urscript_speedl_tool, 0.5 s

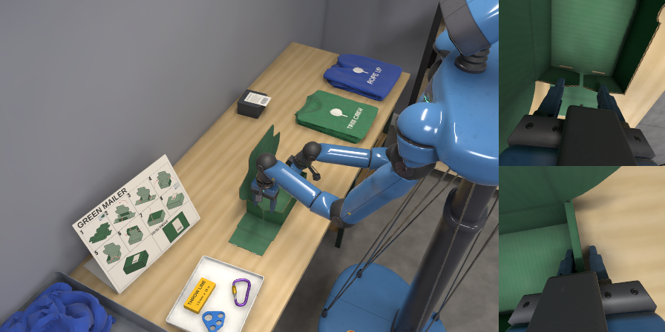R 169 1423 1414, -37 88 29, 46 -10 88, 27. L 67 1364 1193, 0 100 1, 89 1 -46, 60. Base. Camera 2230, 0 70 72, 100 -1 0

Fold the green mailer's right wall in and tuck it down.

speedl(in_tool([-0.002, -0.008, 0.005, 0.00, 0.00, -0.01]), a=5) # right
rq_move(184) # right
speedl(in_tool([0.000, 0.000, 0.000, 0.00, 0.00, 0.00]), a=5) # left
rq_move(93) # left
set_base([0.000, 0.000, 0.000])
